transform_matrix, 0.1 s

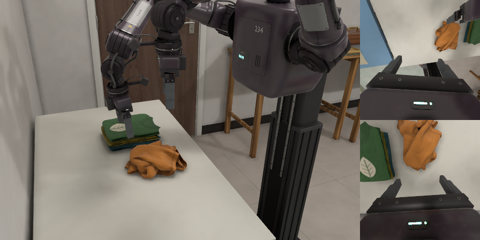R 527 -119 177, -11 1 -99, 2 100 0, 104. L 456 82 348, 0 0 -100, -32 -95 0, 96. Base. Camera 774 839 685, -38 -81 -44, -91 42 1
right matrix: -0.994 0.018 -0.107 0.527 0.017 1.000 0.007 -0.119 0.107 0.005 -0.994 0.177; gripper: 0.104
left matrix: 0.948 -0.318 -0.001 0.456 -0.318 -0.948 0.002 0.082 -0.001 -0.002 -1.000 0.348; gripper: 0.096
base: 0.000 0.000 0.000

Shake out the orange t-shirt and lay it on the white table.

right matrix: -0.994 0.018 -0.103 0.527 0.017 1.000 0.005 -0.119 0.103 0.003 -0.995 0.171
left matrix: 0.899 -0.438 0.000 0.439 -0.438 -0.899 -0.003 0.073 0.001 0.003 -1.000 0.335; gripper: 0.094
